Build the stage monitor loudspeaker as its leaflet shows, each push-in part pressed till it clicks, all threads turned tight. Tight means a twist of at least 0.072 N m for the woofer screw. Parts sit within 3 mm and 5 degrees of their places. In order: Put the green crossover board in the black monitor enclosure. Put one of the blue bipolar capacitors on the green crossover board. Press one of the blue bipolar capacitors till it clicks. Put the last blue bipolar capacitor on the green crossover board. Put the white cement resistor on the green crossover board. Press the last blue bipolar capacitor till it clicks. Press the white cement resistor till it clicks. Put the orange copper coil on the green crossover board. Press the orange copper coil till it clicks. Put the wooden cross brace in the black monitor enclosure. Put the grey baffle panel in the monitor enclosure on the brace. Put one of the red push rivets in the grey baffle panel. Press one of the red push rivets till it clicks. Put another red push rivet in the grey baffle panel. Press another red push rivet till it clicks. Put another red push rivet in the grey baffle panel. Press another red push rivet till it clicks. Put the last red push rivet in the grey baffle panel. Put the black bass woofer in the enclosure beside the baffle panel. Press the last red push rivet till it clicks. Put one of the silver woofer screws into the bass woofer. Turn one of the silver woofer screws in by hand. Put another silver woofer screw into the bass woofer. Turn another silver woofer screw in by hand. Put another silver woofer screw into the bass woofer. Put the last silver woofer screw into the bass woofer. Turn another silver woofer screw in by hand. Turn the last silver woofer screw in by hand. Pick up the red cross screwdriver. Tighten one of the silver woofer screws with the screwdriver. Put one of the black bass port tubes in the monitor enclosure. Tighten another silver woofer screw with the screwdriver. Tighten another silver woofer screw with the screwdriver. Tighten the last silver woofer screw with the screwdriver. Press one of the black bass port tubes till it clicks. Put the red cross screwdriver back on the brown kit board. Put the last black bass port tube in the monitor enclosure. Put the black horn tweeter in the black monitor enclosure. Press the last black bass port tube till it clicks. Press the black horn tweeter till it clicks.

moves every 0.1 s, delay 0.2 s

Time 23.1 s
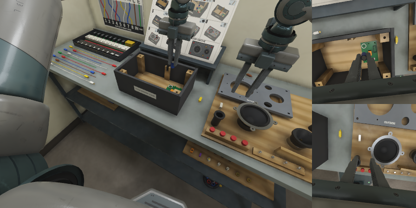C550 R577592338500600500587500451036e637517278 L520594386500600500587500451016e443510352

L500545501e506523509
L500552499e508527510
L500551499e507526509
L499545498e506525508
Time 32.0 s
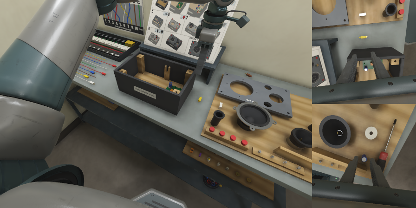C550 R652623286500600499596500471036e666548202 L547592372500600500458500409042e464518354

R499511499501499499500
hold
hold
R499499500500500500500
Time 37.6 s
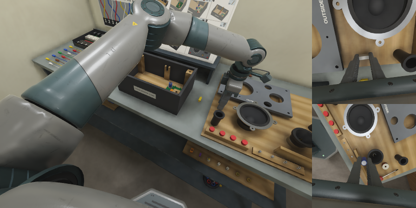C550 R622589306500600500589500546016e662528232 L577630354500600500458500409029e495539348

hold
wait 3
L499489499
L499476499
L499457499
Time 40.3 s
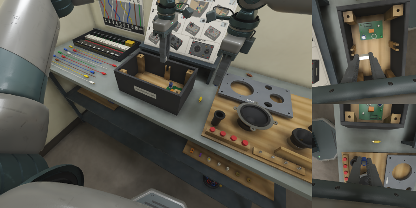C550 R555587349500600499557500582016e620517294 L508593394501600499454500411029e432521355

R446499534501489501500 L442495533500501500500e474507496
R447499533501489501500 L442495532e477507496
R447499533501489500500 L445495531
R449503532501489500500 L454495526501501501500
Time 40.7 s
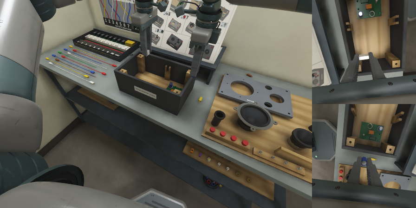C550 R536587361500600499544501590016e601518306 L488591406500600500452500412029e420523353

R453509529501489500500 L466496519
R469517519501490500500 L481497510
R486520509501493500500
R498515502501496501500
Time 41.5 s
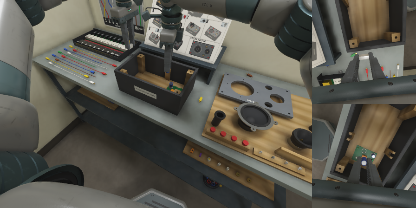C550 R514594375500600500525500597016e575526316 L468590417500600500451500413029e413525351

hold
hold
R502499499 L502498498
R503499498 L503498498
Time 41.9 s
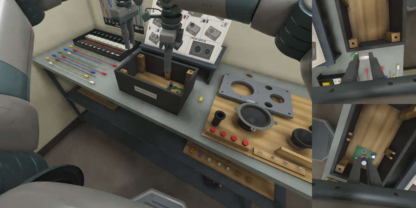C550 R514594375500600500525500597016e575526316 L468590417500600500451500413029e413525351

R503499498 L503498498
hold
hold
hold
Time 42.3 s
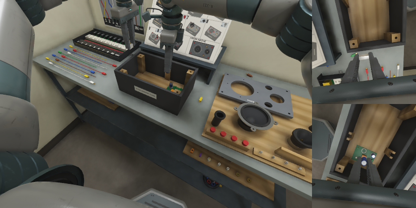C550 R514594375500600500525500597016e576526316 L469590417500600500451500413029e414525351

R501508498
R501520498
R502536498
R501546499
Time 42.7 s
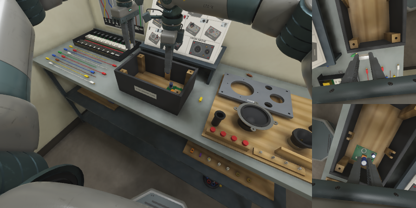C550 R514596375500600500525500597016e576526316 L469590417500600500451500413029e414525351

R501552499
R500552499
R500544498
R500534498
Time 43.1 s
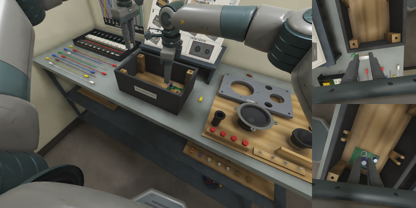C550 R514612375500600500525500597016e577535317 L469590417500600500451500413029e414525351

R501519498
hold
R501500499
hold
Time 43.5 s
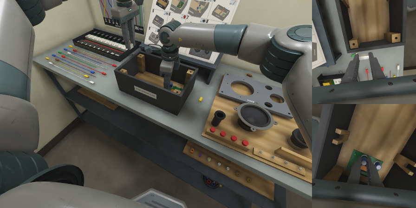C550 R514624375500600500525500597016e577543318 L469590416500600500451500413029e414525351

R500499499
hold
hold
L501499498
R500499499
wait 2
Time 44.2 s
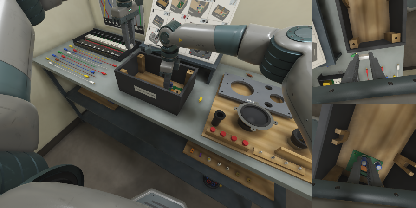C550 R514624375500600500525500597016e577543318 L469590416500600500451500413029e414525351

hold
R500500498
R500501498
R500505498
R501508499
hold
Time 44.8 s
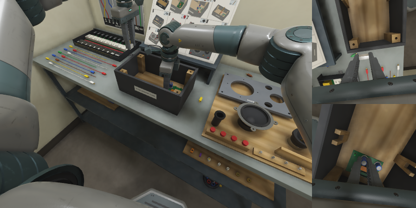C550 R514624375500600500525500597016e577543318 L469590416500600500451500413029e414525351

R501503499
hold
hold
R500500498500500500510
R500500499500500500509
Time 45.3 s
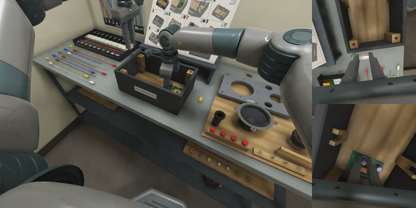C550 R514626375500600500525500597016e577545319 L469590416500600500451500413029e414525351

hold
R501499499
R501496498
R501491498
R501486499
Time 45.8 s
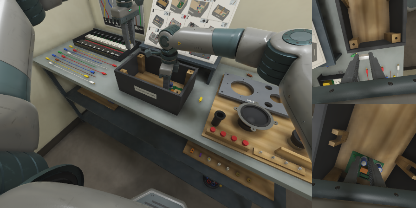C550 R514627375500600500525500597025e577545319 L469590416500600500451500413029e414525351

R500484499
R500486499
hold
hold
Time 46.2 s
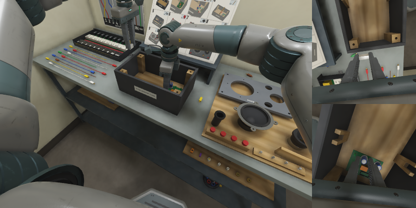C550 R514623375500600500525500597025e577543318 L469590416500600500451500413029e414525351

hold
R501499498500500500481
hold
hold
hold
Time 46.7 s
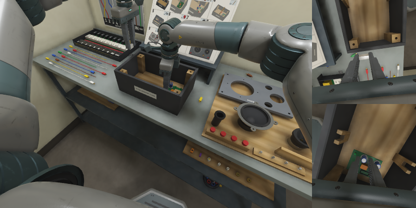C550 R514621375500600500525500597025e577542318 L469590416500600500451500413029e414525351

hold
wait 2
R501502499
R500505499
R500508499
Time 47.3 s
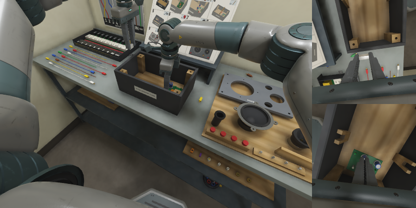C550 R514621375500600500525500597002e577542318 L469590416500600500451500413029e414525351

R500509499
R501511498
R501515498
R501517499
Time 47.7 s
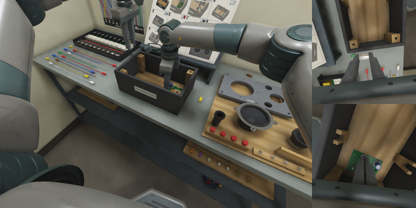C550 R514623375500600500525500597002e577543319 L469590417500600500451500413029e414525351

R501519499
hold
hold
hold
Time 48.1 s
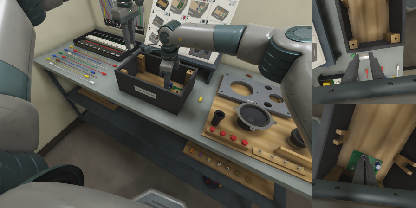C550 R514623376500600501525499597002e577543320 L469590417500600500451500413029e414526353

R500509498e497502501
R500496498
R500475498
R502453498 L502497498
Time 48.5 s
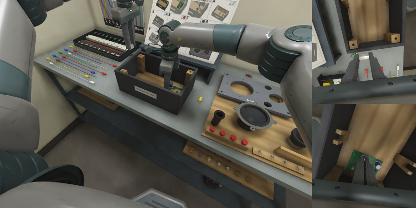C550 R514623376500600500525500597002e576543320 L469590417500600500451500413029e414526352

R510437493 L508495491
R520438488501500500540 L517495484
R535453482500500500540 L532497475e510495502
R548470477499500500540 L544498468e516492503
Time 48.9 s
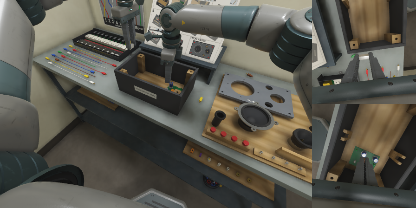C550 R516608374500600500525500597002e578534317 L471590415500600500451500413029e414525351

R557484473499500500519 L552498463e520491503
R561490470 L554498461e523493504
R561492469 L554498460e526494505
R561493470 L553497460e529494505
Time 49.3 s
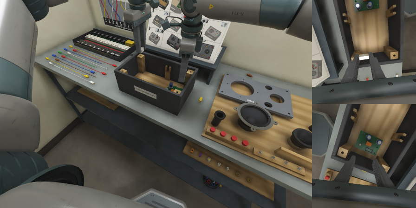C550 R532597367500600500525500597052e593526311 L485589405499600501451500413029e418522351

R561494470 L553497460e531493504
R561494470 L554498460e535494504
R561493470 L554498460e538493503
R561493470 L554498461e541494503
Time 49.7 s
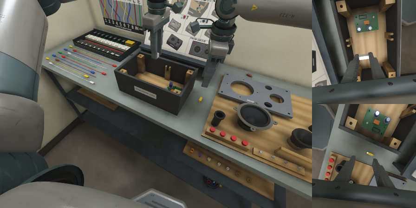C550 R554595357500600500525500597052e614524301 L504589392499600500451500413029e427519353

R561494470 L552502462e541496502
R558494471 L547508465e539500502
R548495476 L532517475
R535496483 L516521487
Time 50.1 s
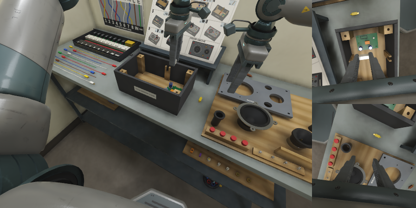C550 R575593347500600500525500597052e632523287 L523589379499600500451500413029e440516354

R519497490 L503516496
L498509500
hold
R499499499500500500500
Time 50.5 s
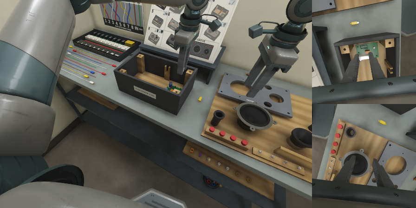C550 R587592342500600500525500597052e641524277 L529595374499600500451500413029e446518355

hold
hold
hold
L498499499
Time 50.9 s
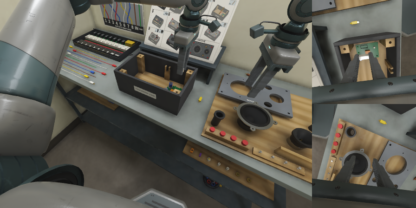C550 R587592341500600500525500597052e642524276 L529596374500600500451500413029e446519355

R498499500 L497499500
hold
hold
hold
hold
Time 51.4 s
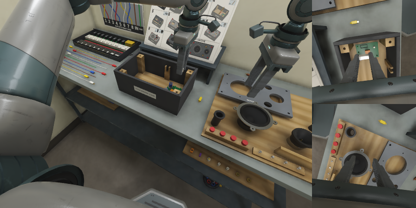C550 R587592342500600500525500597052e642524276 L528596375500600500451500413029e446519355

L500509498
L500521498
L500536499e504520506
L500546499e505525507
L500552500e504527507
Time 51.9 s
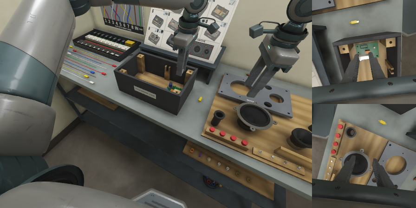C550 R587592342500600500525500597052e641524277 L528597375500600500451500413029e446520356

L499553499
L499545499
L499535499
L500520499
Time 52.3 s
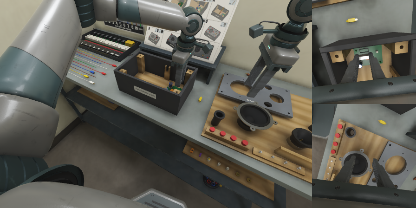C550 R587592342500600500525500597052e641524276 L528616375500600500451500413029e447529358

hold
hold
hold
L499500499
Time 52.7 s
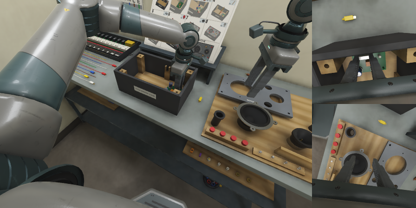C550 R587592342500600500525500597052e642524276 L528626374500600500451500413029e448535359

L499501499
L499505499
L499508499
hold
L499503499
